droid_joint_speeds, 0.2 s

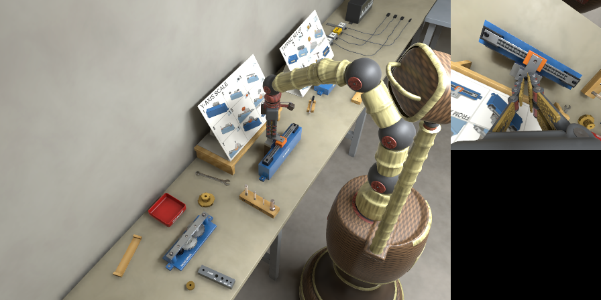R joints 11 4 29 94 0 52 -37, 554 -106 140, 1 -1 -100, -43 90 -1, 7. Torso joints 166. Base. Camera 13 1050 1472, 38 -54 -75, -86 -51 -7

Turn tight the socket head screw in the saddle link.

[0.02, 0.02, 0.00, -0.02, 0.00, -0.01, 2.10, 1.00, 0.000, 0.000, 0.000, 0.00]
